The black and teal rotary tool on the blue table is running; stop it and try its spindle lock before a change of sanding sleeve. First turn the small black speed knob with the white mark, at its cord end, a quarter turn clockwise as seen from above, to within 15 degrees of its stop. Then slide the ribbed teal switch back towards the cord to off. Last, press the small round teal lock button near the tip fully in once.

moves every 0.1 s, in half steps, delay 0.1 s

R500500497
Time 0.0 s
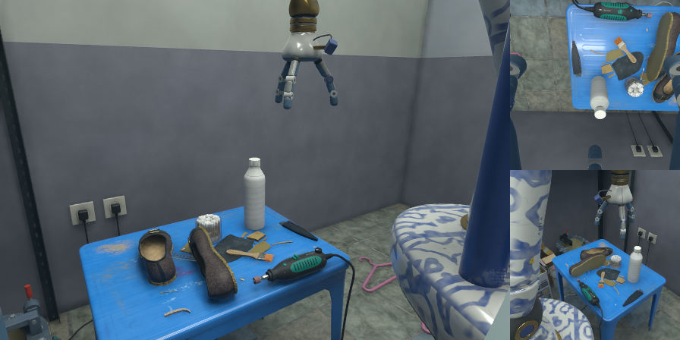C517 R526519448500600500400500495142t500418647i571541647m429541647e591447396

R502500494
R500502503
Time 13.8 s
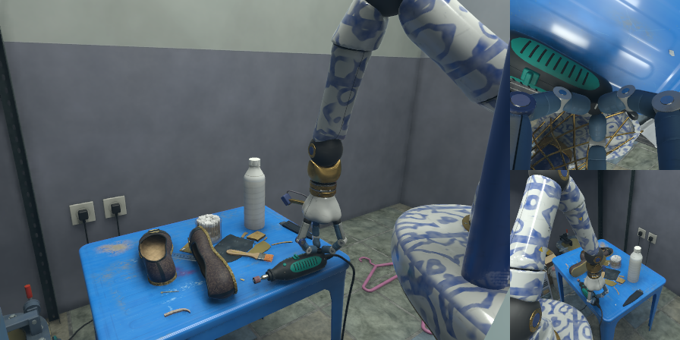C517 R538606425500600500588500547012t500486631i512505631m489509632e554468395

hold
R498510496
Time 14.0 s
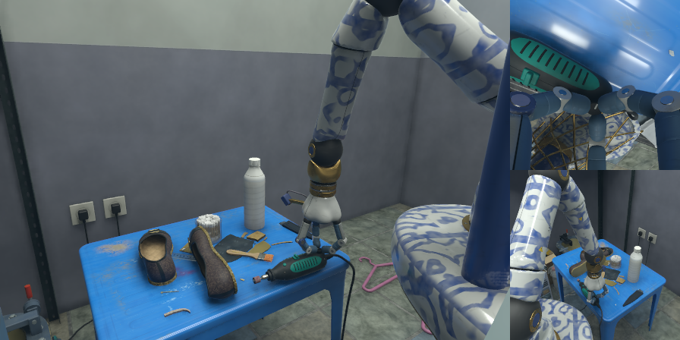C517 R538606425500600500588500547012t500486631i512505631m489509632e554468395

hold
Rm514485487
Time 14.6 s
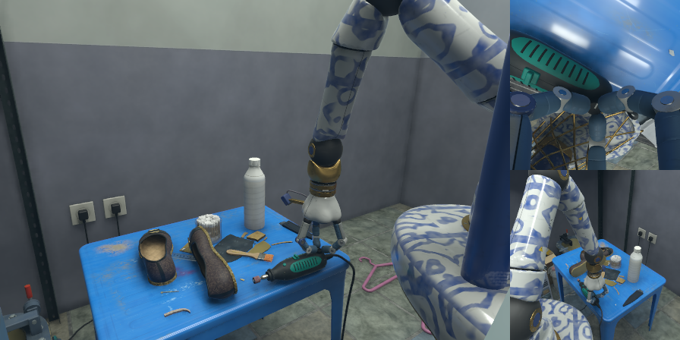C517 R538606424500600500588500547012t500486631i512505632m489509633e554468395

R497490497500498500500t500497500i502501500m497501500
R495484496500496500500t500496500i504502500m496502500
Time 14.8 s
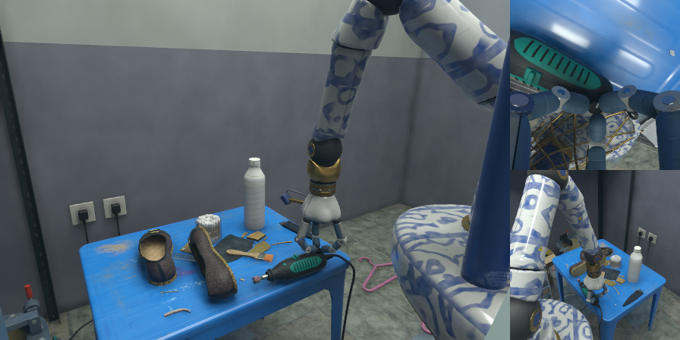C517 R537605424500600500588500547015t500485631i513506632m488510632e554468394

R487482494500494500500t500491501i508506500m491504500
R477484490501492498500t500486501i512508500m487505500
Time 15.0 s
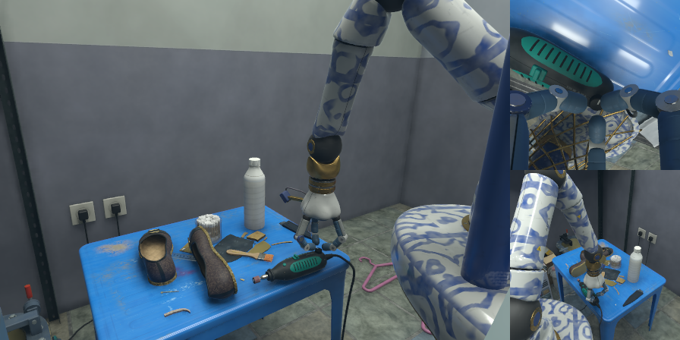C517 R537603424500600500587500548020t500482631i515507632m486511632e555467393

R471490488501492498500t500489501i510507501
R466494484500492500500
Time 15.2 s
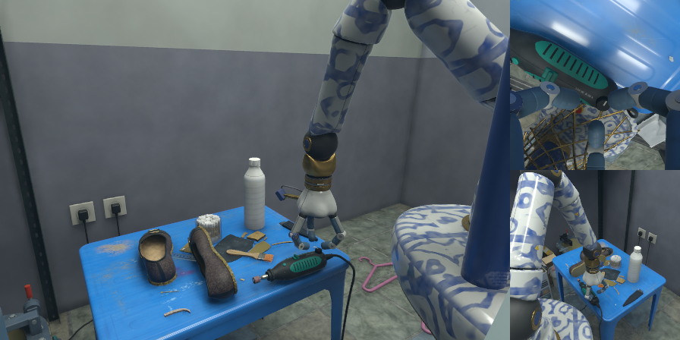C517 R534601423500600500586500551037t500473632i523512632m478514632e555466390

R466500484500490500500
R468504485500490500500i501501500
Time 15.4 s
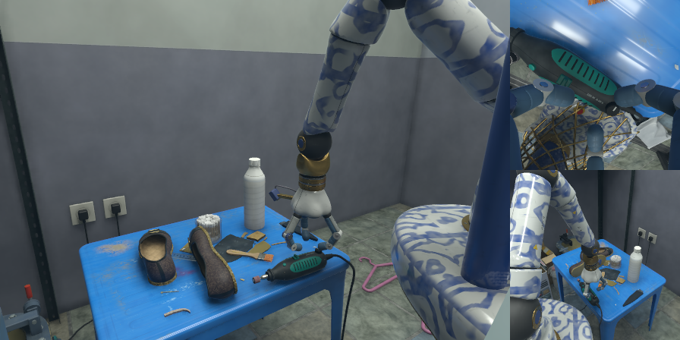C517 R530601421500600500584500554045t500469633i526514633m474515632e553466388

R474510488502492501500
R484514491502494501500
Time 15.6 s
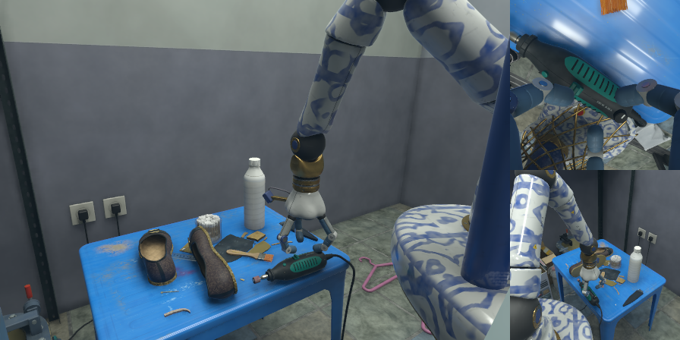C517 R527602420500600500582500557046t500469633i527515633m474516633e552468386

R491512495
hold
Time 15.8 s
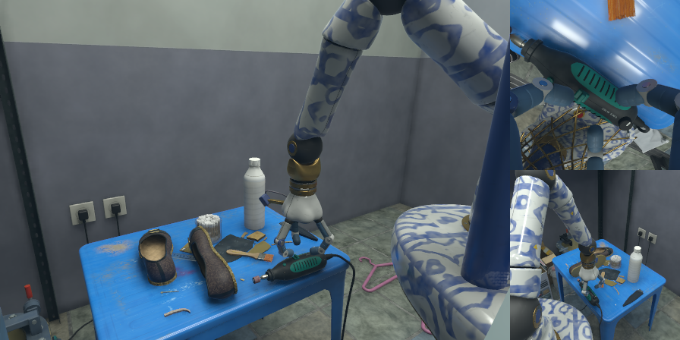C517 R526603419500600501581499558046t500469633i527515633m474516633e551469386

hold
hold
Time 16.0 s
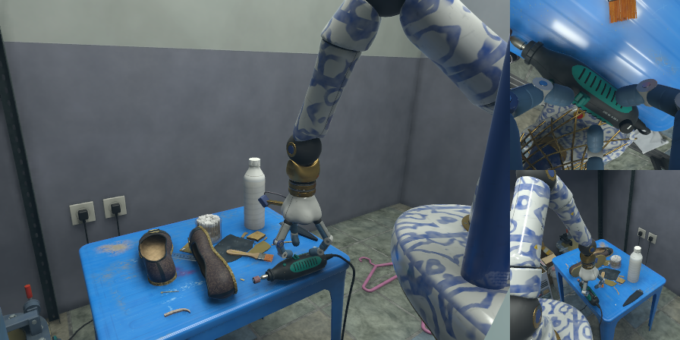C517 R525603419500600501581500558046t500469633i527515633m474516633e550469386

hold
hold
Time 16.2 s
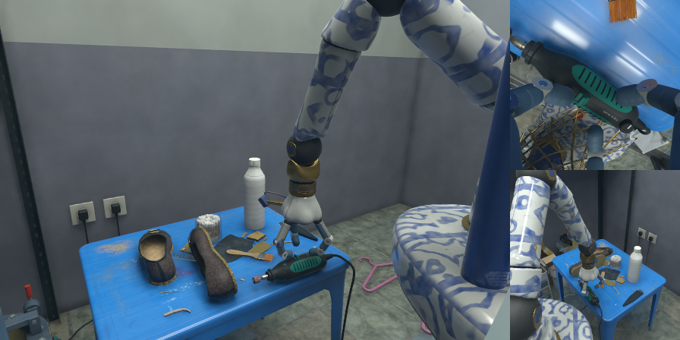C517 R525603419500600501581500558046t500469633i527515633m474516633e550469386

hold
hold
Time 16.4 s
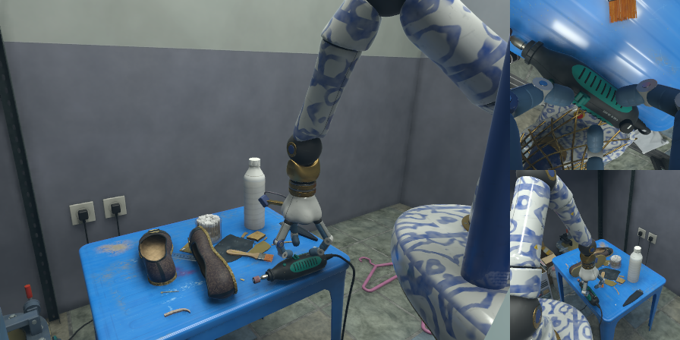C517 R525603419500600501581500558046t500469633i527515633m474516633e550469386

hold
hold
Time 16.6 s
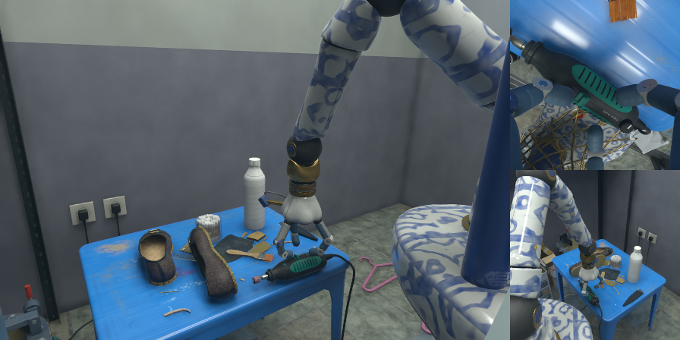C517 R525603419500600501581500558046t500469633i527515633m474516633e550469386

hold
R504506501
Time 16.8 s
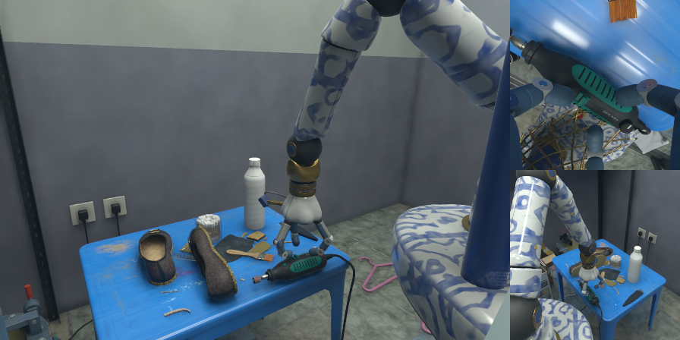C517 R525603419500600501581500558046t500469633i527515633m474516633e550469386

R507510504
R510510504
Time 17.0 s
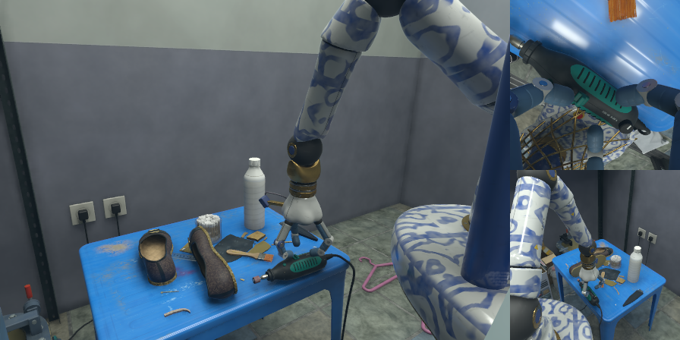C517 R526604420500600501581500558046t500469633i527515633m474516633e550470387

R512508505
R512504505
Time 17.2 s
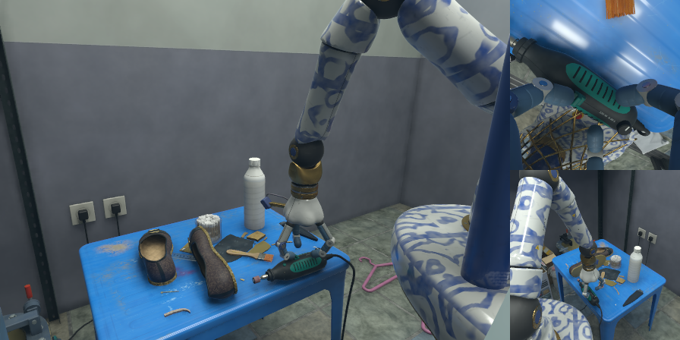C517 R527605420500600501581500558046t500469632i527515633m474516633e550470388

R512502505
R512502505
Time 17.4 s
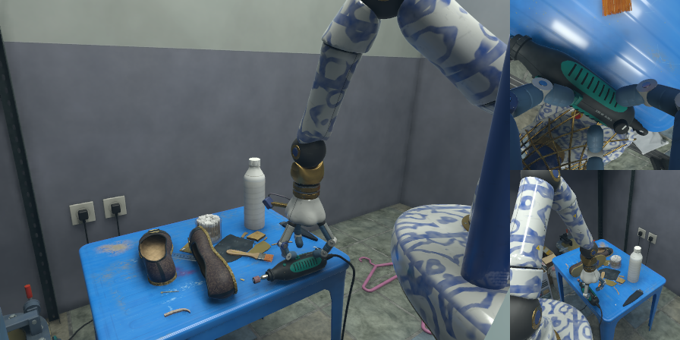C517 R528605421500600500581500558046t500469632i527515633m474516633e550470389

R510502504
Rt500500501
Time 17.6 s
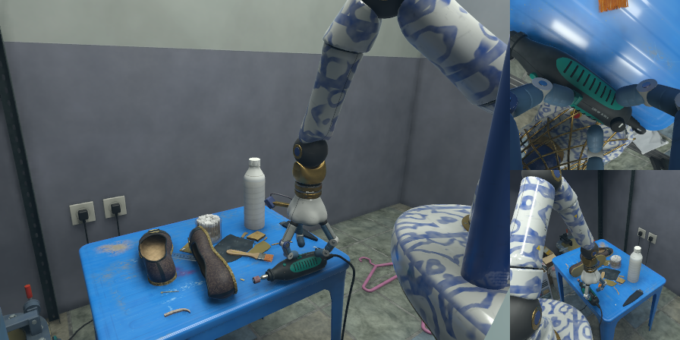C517 R529605421500600500581500558046t500469632i527515633m474516633e551470390

hold
hold
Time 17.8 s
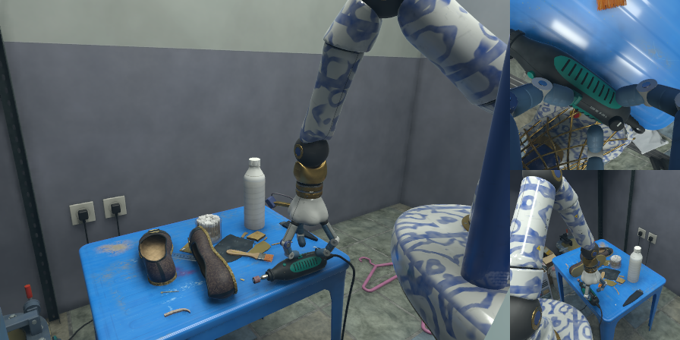C517 R529605421500600500581500558046t500469632i527515633m474516633e551469390

hold
R495498496
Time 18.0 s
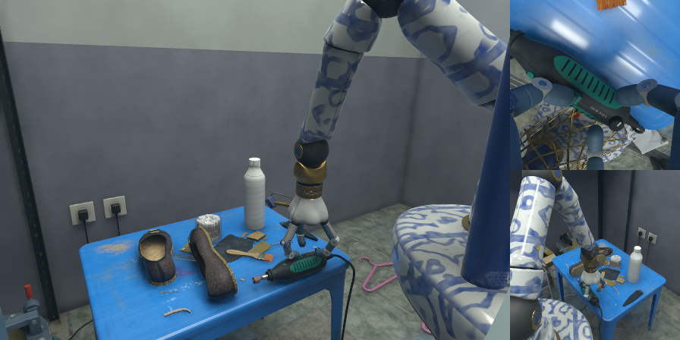C517 R529605421500600500581500558046t500469632i527515633m474516633e551469390

R488492490
R482490481500500500500
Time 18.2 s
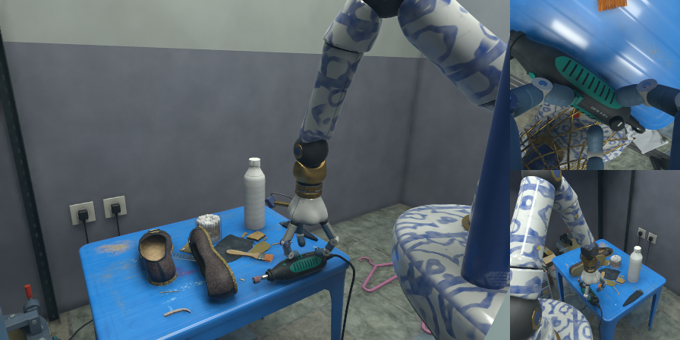C517 R529605421500600500581500558046t500469633i527515633m474516633e551469390

R477490478
R476494476
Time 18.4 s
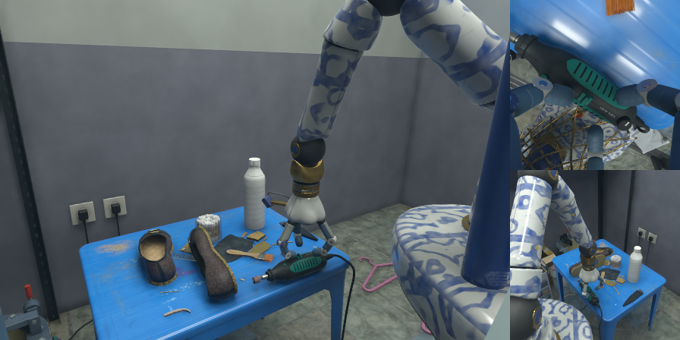C517 R527604420500600500581500558046t500469633i527515633m474516633e551469388

R476498476
R479500479
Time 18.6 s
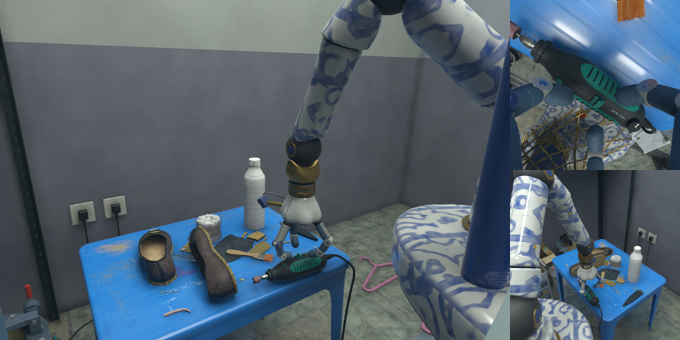C517 R524603417500600500581500558046t500469633i527515633m474516633e550469385

R482502481
hold
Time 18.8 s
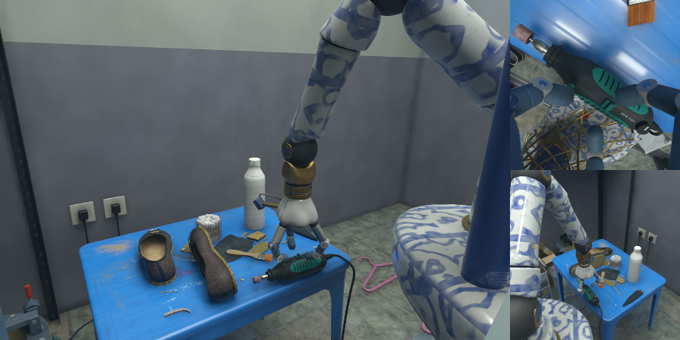C517 R522603415500600500581500558046t500469633i527515633m474516633e550470383

hold
R500500500
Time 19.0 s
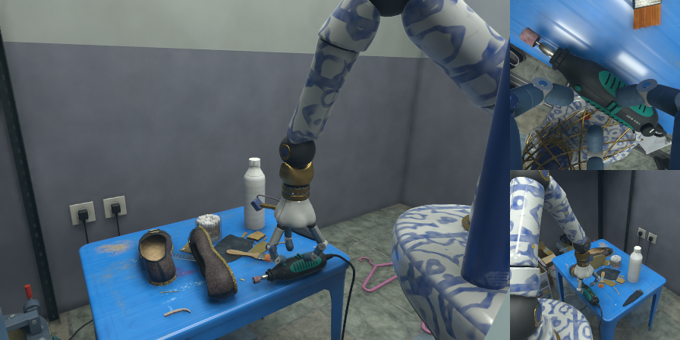C517 R521603414500600500581500558046t500469633i527515633m474516633e549470382

hold
hold
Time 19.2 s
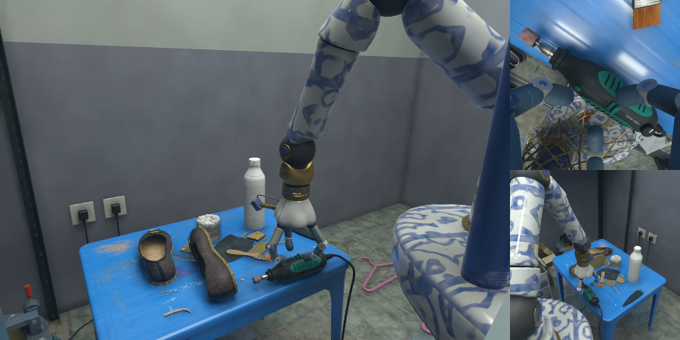C517 R521603414500600500581500558046t500469633i527515633m474516633e549470382

hold
hold
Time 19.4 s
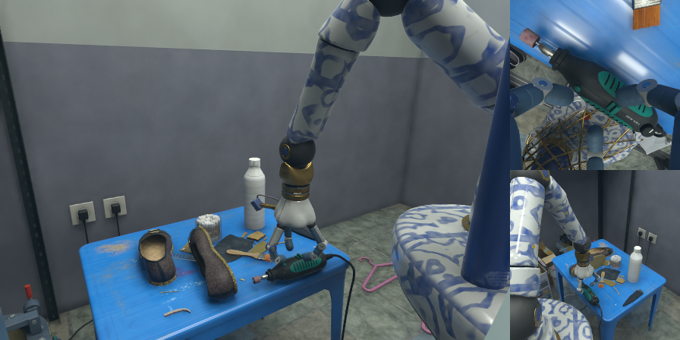C517 R521603414500600500581500558046t500469633i527515633m474516633e549470382

hold
R503508500
R506514502
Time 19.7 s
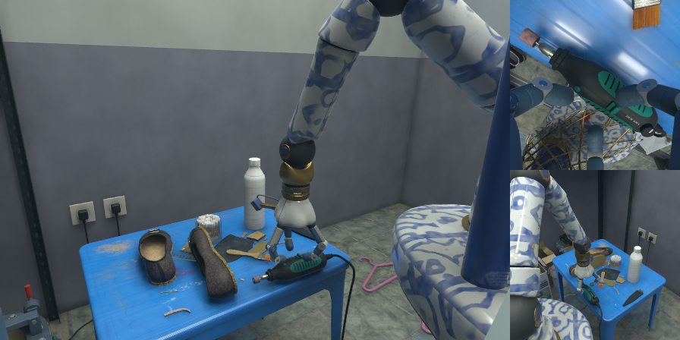C517 R521603414500600500581500558046t500469633i527515633m474516633e549470382

R505514504
R503512503
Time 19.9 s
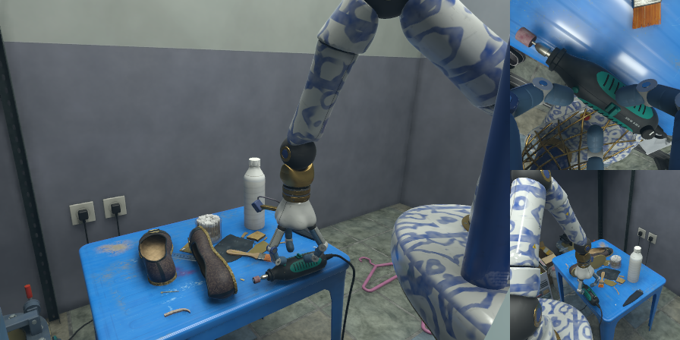C517 R521604414500600500581500558046t500469633i527515633m474516633e548471383

R502512501
R502512501
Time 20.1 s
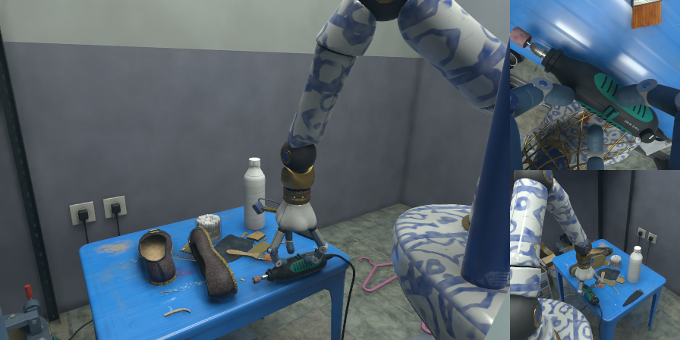C517 R522606415500600500581500558046t500469633i527515633m474516633e548472384

R503514503
R503518503t500500501
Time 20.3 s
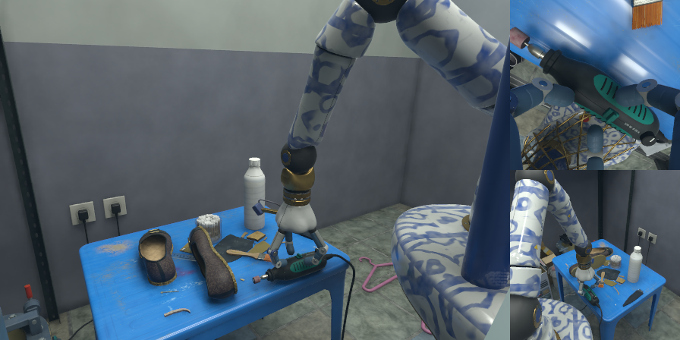C517 R522607415499600500581500558046t500469632i527515633m474516633e548472385

R505520504
R505522504t500499504
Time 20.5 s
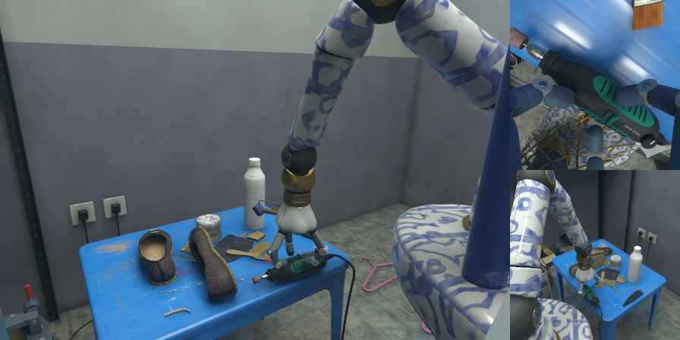C517 R521608415499600500581501559045t500470630i527515633m474516633e547472386

Rt500498506
hold
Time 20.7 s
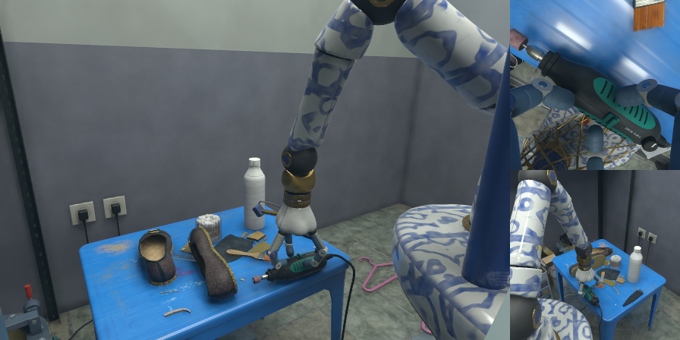C517 R521608415498600500581502559045t500470628i527515633m474516633e547473386

Rt500497508
Rt500496508
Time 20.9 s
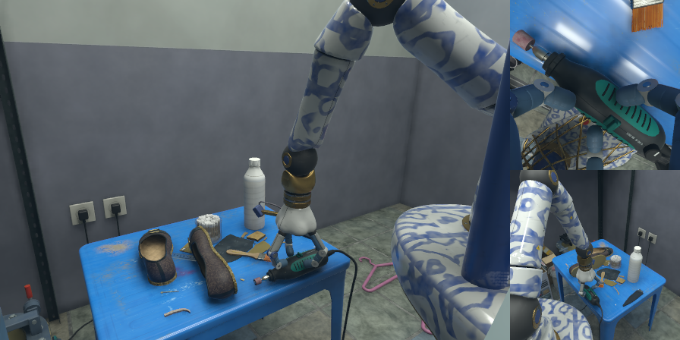C517 R521608416498600500581502558045t500471628i527515633m473515633e547473387

R506514500t500496508
Rt500495508i499500500
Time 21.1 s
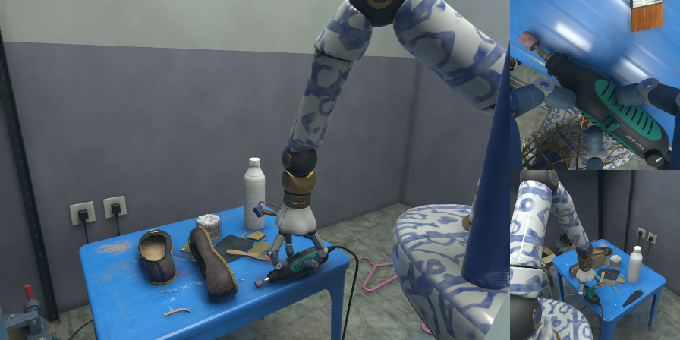C517 R521608416498600500581502558046t500471630i528515633m472515633e547473387

Rt500495509
Rt500494509i499500500
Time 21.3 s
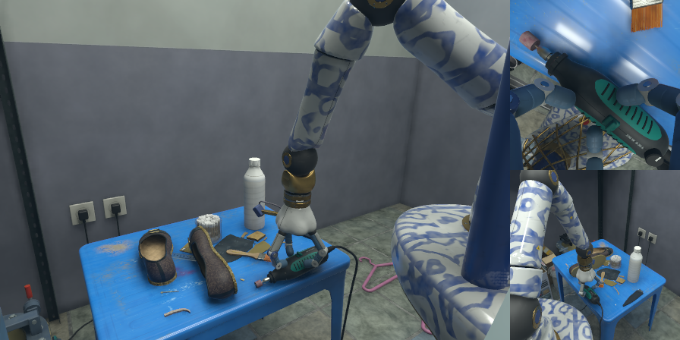C517 R522608416498600500581502558046t500471630i528515633m472515633e547473387

R504512498m501500500
R504502495t500493508
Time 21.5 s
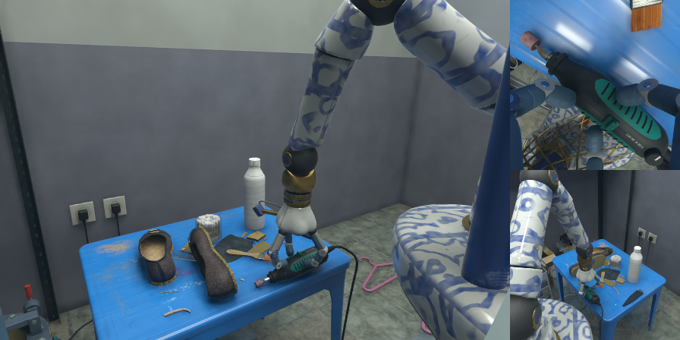C517 R521608416498600500581502558045t500471631i527515633m473516633e548473387

R502490491
R499478489t500492506
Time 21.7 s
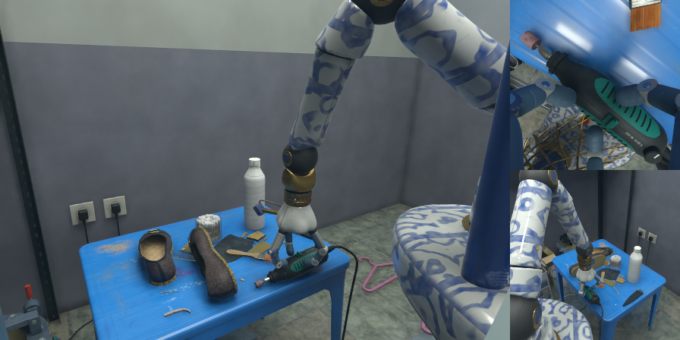C517 R522608416498600500581502558045t500471633i527515633m473516633e548472387

R495462490t500494503
R497446495t500497501
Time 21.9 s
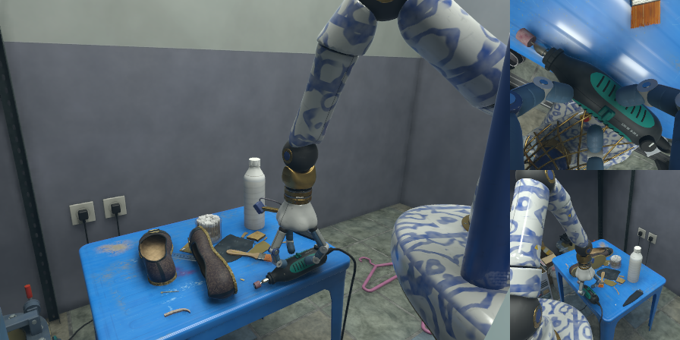C517 R522605415499600500581501558048t500467638i527515633m473516633e549471384

R498436496t500503496
R500430497t500505494
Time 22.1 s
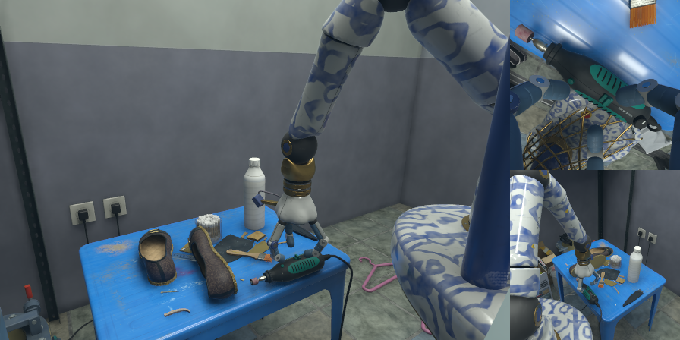C517 R521601414499600500581501558050t500464639i527515633m473516633e552467381

R501430498
R501434498e533472481
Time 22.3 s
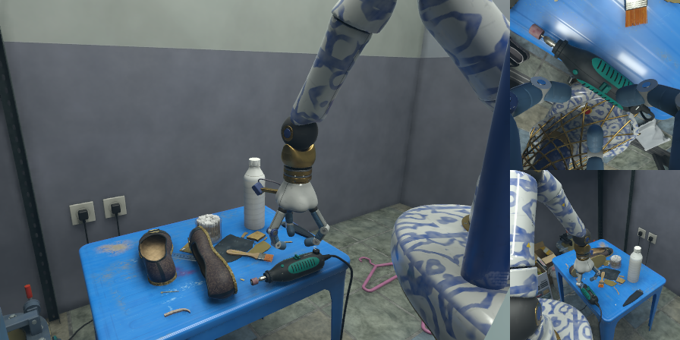C517 R521592414499600500581500558047t500467635i527515633m473516633e556463378

R500446497
R498458499
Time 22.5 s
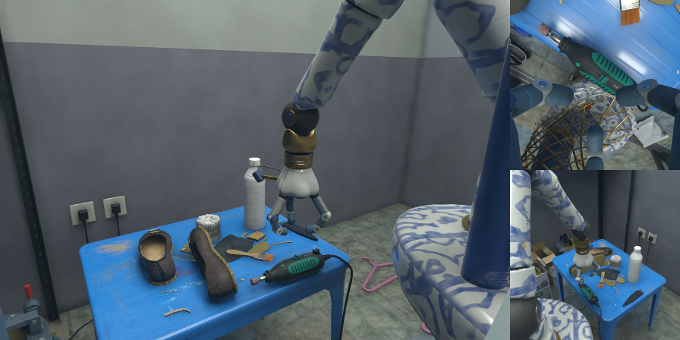C517 R521585414499600500581500558046t500469633i527515633m473516633e560459376

R500474500
hold
